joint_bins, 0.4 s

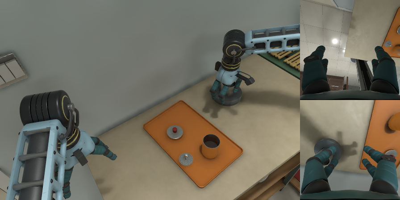R joints 116 54 -124 92 -76 78 122, 510 -312 130, 0 -1 -100, 0 100 -1, 61, tips 18 -38 131, 19 39 131, -19 39 131, -19 -39 131. L joints 119 40 -107 77 -69 97 -55, 536 238 277, 0 0 -100, 0 -100 0, 112, tips 19 66 131, 19 -66 131, -19 -66 131, -19 66 131. Torso joints 678. Camera 205 260 791, 55 -40 -74, -67 -73 -10

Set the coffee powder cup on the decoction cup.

130 110 137 166 128 123 183 140 128 128 128 128 128 128 128 128 128 128 128 128 128 128 128 128 128 128 128 255 128 128 128 128 128 128 128 128 128 128 128 128 128
